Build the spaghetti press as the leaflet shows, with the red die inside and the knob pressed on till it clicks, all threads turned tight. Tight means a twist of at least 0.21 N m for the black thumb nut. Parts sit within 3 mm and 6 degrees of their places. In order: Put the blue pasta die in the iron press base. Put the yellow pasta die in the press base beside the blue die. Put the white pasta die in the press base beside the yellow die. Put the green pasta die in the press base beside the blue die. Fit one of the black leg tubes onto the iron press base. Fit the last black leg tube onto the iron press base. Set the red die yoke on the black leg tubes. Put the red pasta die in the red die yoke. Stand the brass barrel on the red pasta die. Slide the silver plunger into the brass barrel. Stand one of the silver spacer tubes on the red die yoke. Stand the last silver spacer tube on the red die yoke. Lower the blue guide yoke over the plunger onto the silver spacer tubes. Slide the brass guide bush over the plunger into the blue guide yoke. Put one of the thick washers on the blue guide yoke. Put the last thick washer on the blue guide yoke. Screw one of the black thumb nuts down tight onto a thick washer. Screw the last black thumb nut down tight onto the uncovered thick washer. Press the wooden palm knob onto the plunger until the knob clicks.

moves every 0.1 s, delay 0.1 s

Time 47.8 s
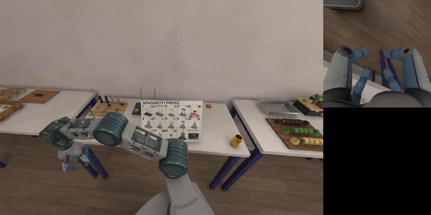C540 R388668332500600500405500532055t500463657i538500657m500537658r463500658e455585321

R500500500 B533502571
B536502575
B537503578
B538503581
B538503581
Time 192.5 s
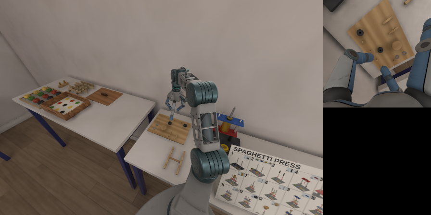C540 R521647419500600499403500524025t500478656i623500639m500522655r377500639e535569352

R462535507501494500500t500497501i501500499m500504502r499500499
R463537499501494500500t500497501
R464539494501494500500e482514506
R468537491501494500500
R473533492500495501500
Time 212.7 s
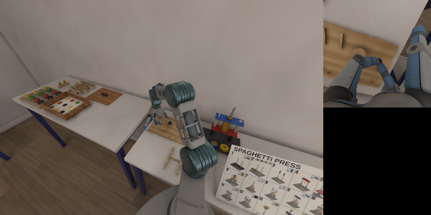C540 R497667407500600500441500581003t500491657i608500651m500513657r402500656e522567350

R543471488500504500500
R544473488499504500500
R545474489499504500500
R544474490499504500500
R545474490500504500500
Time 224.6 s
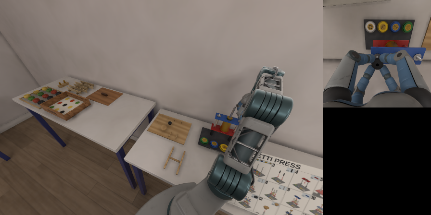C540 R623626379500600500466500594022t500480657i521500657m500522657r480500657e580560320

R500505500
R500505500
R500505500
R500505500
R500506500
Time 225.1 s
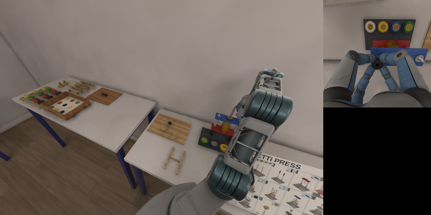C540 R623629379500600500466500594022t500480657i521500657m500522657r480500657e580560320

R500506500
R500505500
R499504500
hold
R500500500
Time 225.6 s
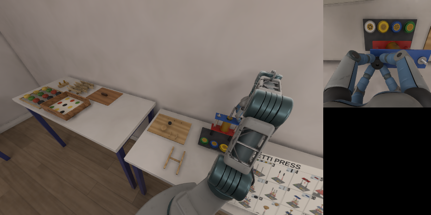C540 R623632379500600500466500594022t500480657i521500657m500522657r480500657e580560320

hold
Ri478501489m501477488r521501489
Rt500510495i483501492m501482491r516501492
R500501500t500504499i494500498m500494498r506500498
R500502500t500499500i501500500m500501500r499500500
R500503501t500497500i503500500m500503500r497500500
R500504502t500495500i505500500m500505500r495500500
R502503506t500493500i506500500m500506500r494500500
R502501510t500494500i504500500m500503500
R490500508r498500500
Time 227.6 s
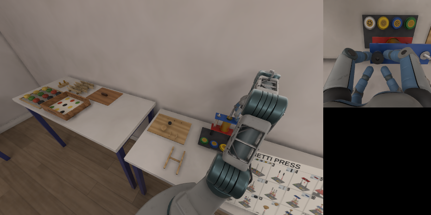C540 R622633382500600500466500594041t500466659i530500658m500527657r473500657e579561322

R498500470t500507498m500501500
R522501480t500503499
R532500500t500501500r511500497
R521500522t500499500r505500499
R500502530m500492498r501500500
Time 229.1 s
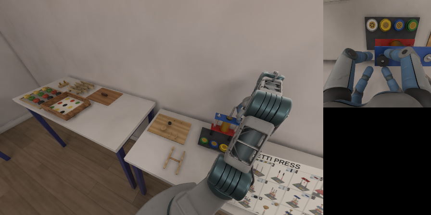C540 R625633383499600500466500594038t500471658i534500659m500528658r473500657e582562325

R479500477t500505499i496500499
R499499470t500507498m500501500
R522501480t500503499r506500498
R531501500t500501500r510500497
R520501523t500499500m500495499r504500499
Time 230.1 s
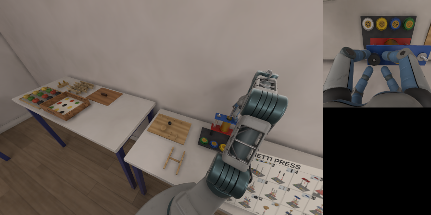C540 R619633381500600500466500594040t500468658i528500658m500528658r471500658e578559320

R522501480i501500500r506500498
R531500500t500501500r510500497
R520500523t500499500m500495498r504500498
R500502531t500499500m500491497r501500500
R477500520m500496499
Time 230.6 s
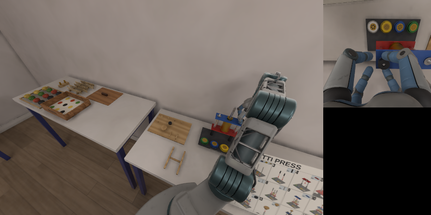C540 R626632380499600499466500594038t500472658i536500659m500530658r473500657e583563324

R469502500i490500498m500499500
R479500477i496500499
R499499470t500507498m500501500
R522501480t500503499r506500498
R531501500t500501500i501500500r510500497
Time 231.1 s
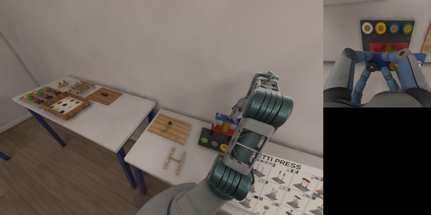C540 R621633375500600500466500594037t500472657i527500657m500529658r466500659e579559317

R520501523t500499500r504500498
R500501531m500491498r501500500
R477500520i495500499m500496499
R469502501i490500497e484490488
R482501483t500505499i496500499m500501500
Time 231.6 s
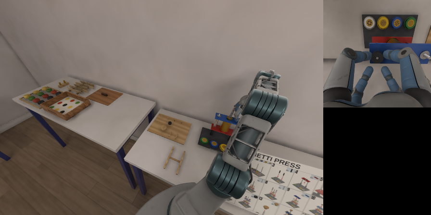C540 R622633382500600500466500594043t500465659i530500658m500527657r472500658e579561322

R502499480t500508498m500501500
R512500489t500504499
R510500501t500501500r505500498
R504500507t500499500
hold
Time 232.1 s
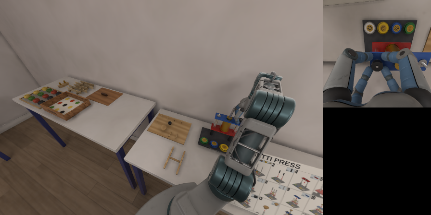C540 R622633379500600500466500594036t500473657i528500657m500528657r472500658e581560320

hold
R500499499
hold
R501500503
R504500508
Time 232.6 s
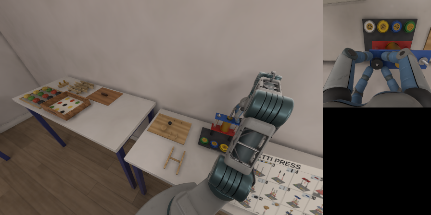C540 R623633379500600500466500594037t500472657i528500657m500528657r473500657e581561321

R497500510
R481500506
R479500492
R492500476t500505499
R514500475
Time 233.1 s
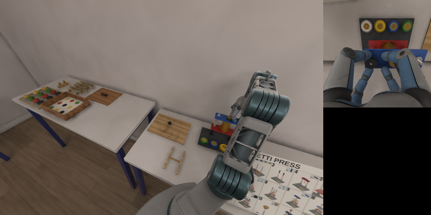C540 R618632379501600501466500594039t500471658i528500658m500528657r466500659e578559318

R530501487t500501500r510500498
R526500513m500499500
R511502530t500499500m500491498r502500499
R487501526i499500500
R470501512i490500497m500498499r499500500
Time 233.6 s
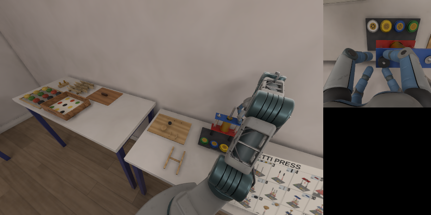C540 R626632382499600500466500594037t500472657i536500660m500529658r473500657e582563325

R474501487i493500498
R487500471t500507498i498500499
R511500475t500506499
R530501489t500501500i501500500r510500497
R526500513
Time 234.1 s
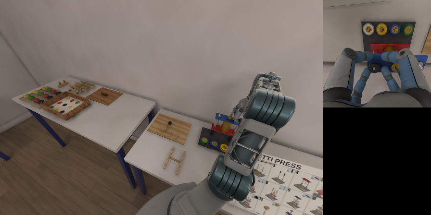C540 R622632375500600500465500594040t500473657i527500657m500532658r469500658e580559318

R512502529r502500499
R487501526i499500500m500494499
R470501511i490500498m500498500r499500501e486493496
R473500487
R487500470t500507498i498500499m500501500
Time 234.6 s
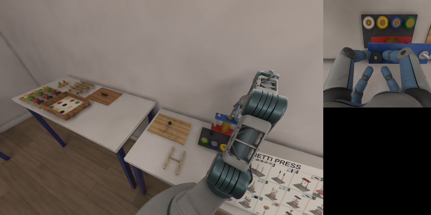C540 R620633382500600500466500594042t500466659i529500658m500527657r472500657e578560321

R511500475t500505499
R530501489t500501500i501500500r511500497
R527500512r509500497
R512501530m500492498r503500499
R488501526i499500500
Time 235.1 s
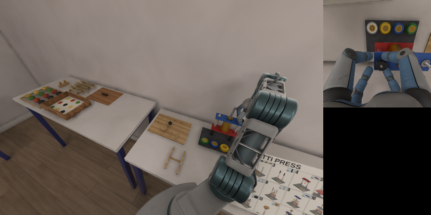C540 R627633378499600499466500594039t500473657i533500658m500531658r473500657e584563323

R470500512i490500498m500498499r499500500
R474500491
R491500479t500507498i498500499
R507500485t500506498m500501500
R513502495t500501500r506500499
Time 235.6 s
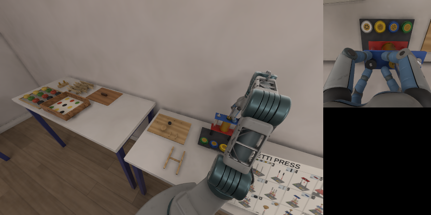C540 R620633378501600500465500594036t500472658i527500657m500528657r467500659e580559319

R508501504500488500500
R502500505500466500500
R501500502500463500500i500500501r501500500
R501500499500479500500r499500500
Rr499500500
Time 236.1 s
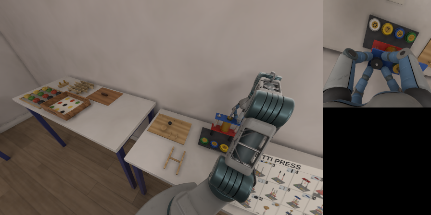C540 R623633379500600500433500574037t500472658i528500657m500528657r473500658e581561320

hold
hold
Rt500506500i494500500m500496501r505500500
hold
Rt500506500i494500500m500496501r505500500
Rt500506500i494500500m500494500r505500500
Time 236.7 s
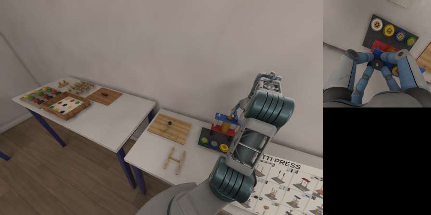C540 R623633379500600500431500573029t500477658i523500658m500525658r476500658e581561320

Rt500500499i499500500m500494500r505500500
Ri499500499m500494499r501500500
Rt500510496i487500494m500489495r511500495
Rt500522490i469500483m500473484r528500484
Rt500527485i462500475m500465476r535500476
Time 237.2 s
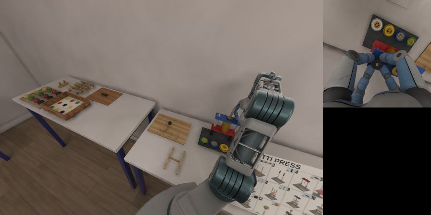C540 R623633379500600500431500573022t500480657i521500658m500521658r479500658e581561320

Rt500527484i462500473m500463474r537500474
R500499500500501500500t500529482i458500469m500460470r540500470
R500499500500507500500t500532479i455500464m500457465r543500466
R500499500500514500500t500533478i454500462m500455463r544500464e501501499
R500499500500518500500
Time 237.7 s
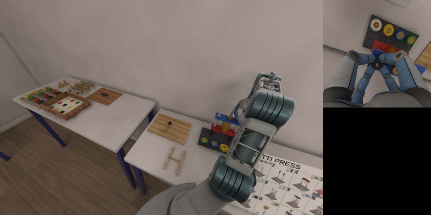C540 R623633379500600500439500579020t500480657i520500657m500520657r480500657e582561320

R500499500500519500500
R500499500500519500500
R500499500500519500500
R500499500500519500500
R500499500500518500500
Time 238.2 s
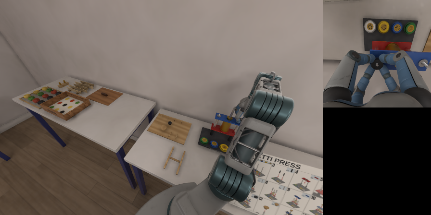C540 R623633379500600500469500595020t500481657i520500657m500520657r480500657e581561320

R500499500500514500500
R500499500500510500500
R500499500500507499500
R500499500500507499500
R500499500500507500500
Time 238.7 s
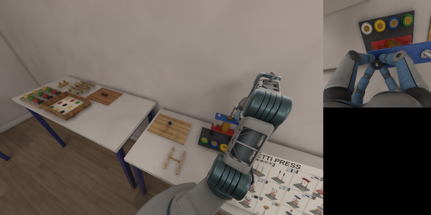C540 R623633379500600500487500599020t500481657i520500657m500520657r480500657e580560321

R500499500500507500500
R500499500500507500500
R500499500500507500500
R500499500500507500500
R500499500500507500500
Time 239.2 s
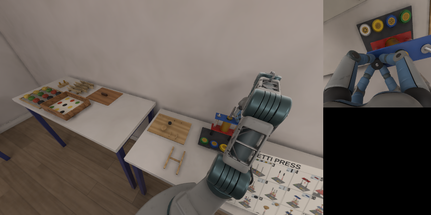C540 R623633379500600500497500600020t500481657i520500657m500520657r480500657e580560321

R500499500500507500500
R500499500500507500500
R500500500500498500500
R500500500500496500500t500532479i454499463r544499464
Ri454499463r544499464
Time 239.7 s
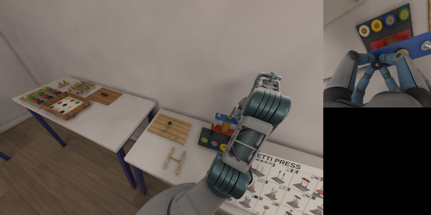C540 R623633379500600500500500600020t500481657i520500657m500520657r480500657e580560321

Ri454499462r544499464
Ri454499462r544499464
Rt500522488i467499479m500468479r532499479
Rt500505497i491500496m500492496r508500496
Rt500498500i502500500m500502500r498500500
Rt500497500i503500500m500503500r497500500
Rt500494500i507500500m500506500r494500500
Rt500492500i508500500m500508500r492500500
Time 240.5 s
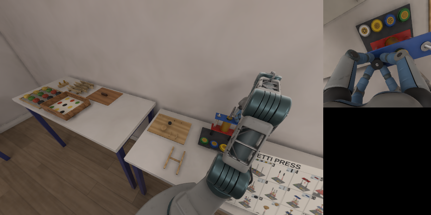C540 R623633379500600500500500600029t500476657i524500658m500524658r476500657e580560321

Rt500494500m500506500r494500500
Ri503500500
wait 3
R500499500
R499495500t500499500r499500500
R499483499
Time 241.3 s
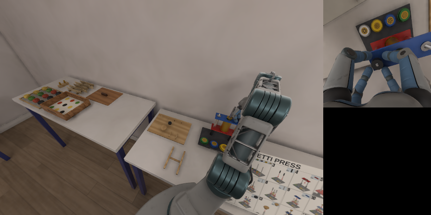C540 R623633379500600500500500600041t500470657i530500658m500530658r470500657e580560321

R496470496
R489461489
R481458482
R475458476
R471461472e473487475
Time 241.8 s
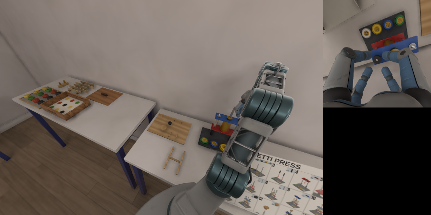C540 R617615373500600500500500600042t500469657i530500658m500530658r470500657e573555314

R467465470
R462469472499499501500
R455476477
R450486486
R446497499
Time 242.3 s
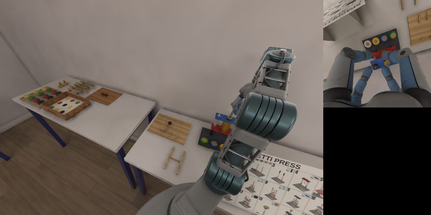C540 R597599360500600500500500600042t500469657i530500658m500530658r469500657e558552300

R445506509
R447514517
R450519522500499500500
R454522525
R456524527e497500514
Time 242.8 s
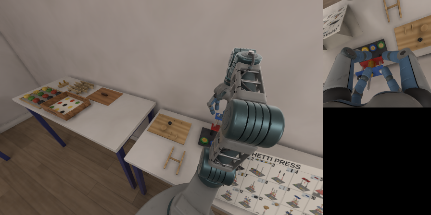C540 R570605367500600500499500600042t500469657i530500658m500530658r469500657e549552299

R457526528e498499518
R458526529
R459526530
R461528531
R463529532501499501500
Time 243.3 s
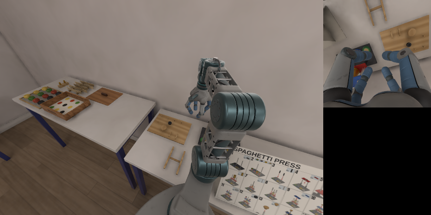C540 R548619382501600499499501600042t500469657i530500658m500530658r469500657e545552312

R464529533
R466530535
R468531537
R472533539
R476535539501499500500
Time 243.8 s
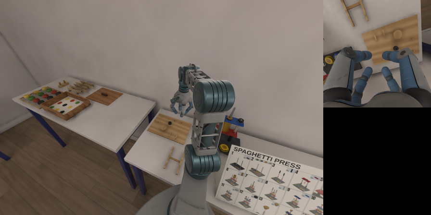C540 R530635400500600499498501600042t500469657i530500658m500530658r470500657e537555333

R481539537
R484543534
R488547528
R490550522
R494549515
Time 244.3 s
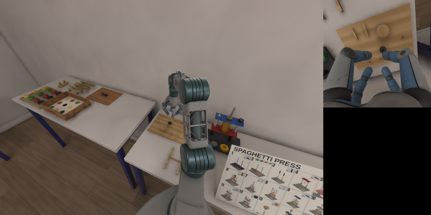C540 R520657417500600499497501600042t500469657i530500658m500530658r469500657e530566353

R497546510
R499538506
R500528503
R500514501
hold
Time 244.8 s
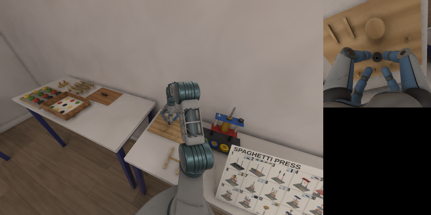C540 R519677421500600500497500600042t500469657i530500658m500530658r469500657e528573361

R501500499
hold
R500500500
R500504501
R500511500t500502500i496500499m500497499r502500500
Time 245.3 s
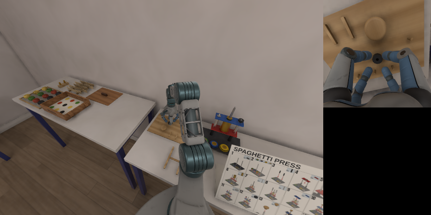C540 R519678421500600500497500600042t500469657i530500658m500530658r469500657e528573361

R500515500t500504500i494500499m500494499r505500500
R500514500t500504500i494500500m500495500
R500508500t500505500i495500500m500496500r505500500
Rt500505500i495500500m500496500r505500500
Rt500505500i495500500m500495500r505500500
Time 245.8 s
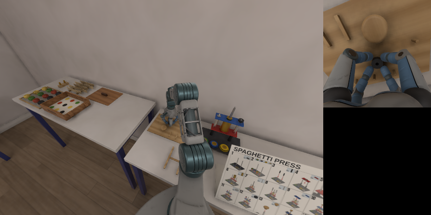C540 R519683421500600500497500600030t500475657i523500658m500524657r475500657e528576363

Rt500505500i495500500r505500500
R500500500t500501500i498500500m500499500r501500500
Rt500505497i490500495m500491495r510500495
Rt500511494i482500490m500482491r519500490
R501498499500499500500t500514493i477500487m500478488r523500488
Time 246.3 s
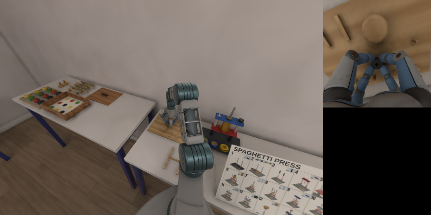C540 R519683421500600500497500600024t500478657i520500658m500521657r478500657e528576363

R506489498r522500488
R514480495500498500500e513490488
R524473491500497500500
R532469488500496500500
R537466486500495500500
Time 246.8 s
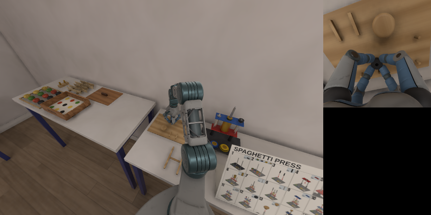C540 R526674418500600501493499600022t500479656i520500657m500521657r479500657e534569356

R540465484499495500500
R542464484499495500500
R542464485499495500500
R542464484499495500500
R542464484500495500500
